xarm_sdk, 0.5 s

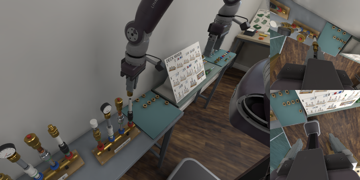R 327 -125 383, 0 0 -100, 0 -100 0, 94. L 446 292 318, 12 3 -99, 26 -97 0, 13. Base. Camera 124 585 677, 54 -53 -65, -69 -72 1
right.set_servo_cartesian([327.3, -124.7, 382.7, 179.9, 0.1, 0.0])
right.set_gripper_position(850)
left.set_servo_cartesian([445.9, 292.3, 317.9, 179.9, -6.9, 15.1])
left.set_gripper_position(121)
base.move(0.0, 0.0, 0.0)

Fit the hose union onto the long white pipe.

right.set_servo_cartesian([327.2, -124.8, 382.7, 180.0, 0.1, 0.0])
left.set_servo_cartesian([444.6, 292.2, 301.9, 179.9, -6.9, 15.1])
left.set_gripper_position(0)
base.move(0.1, 0.0, 0.0)
